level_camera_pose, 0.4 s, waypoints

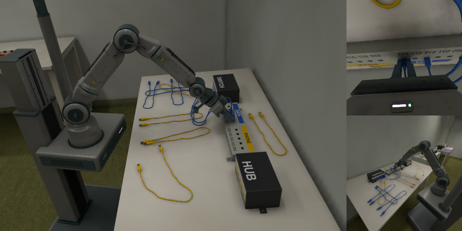R 203 760 1136, 67 74 -2, 0 3 100, 13. Base. Camera 816, -4 54 84, 100 8 0
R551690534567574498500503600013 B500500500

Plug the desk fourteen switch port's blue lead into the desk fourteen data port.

R551690534567574498500503600028
